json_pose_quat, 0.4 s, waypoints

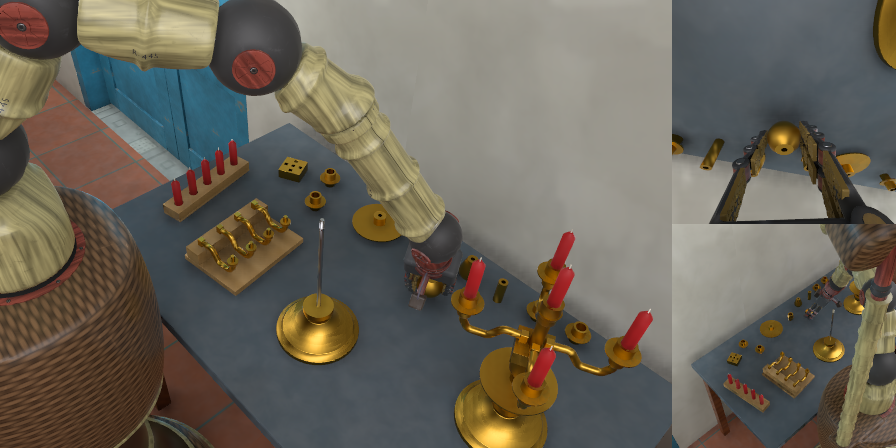R 653 -276 784, 39 23 -89, -50 87 0, 50. Base. Camera -22 -741 1700, 48 53 -70, 77 -64 4
{"arm": {"position": [0.653, -0.276, 0.784], "rotation": [0.223, -0.252, 0.940, 0.062], "gripper": 0.050}, "base": [0.000, 0.000, 0.000]}

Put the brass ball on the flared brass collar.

{"arm": {"position": [0.570, -0.247, 0.921], "rotation": [0.227, -0.250, 0.939, 0.065], "gripper": 0.041}}
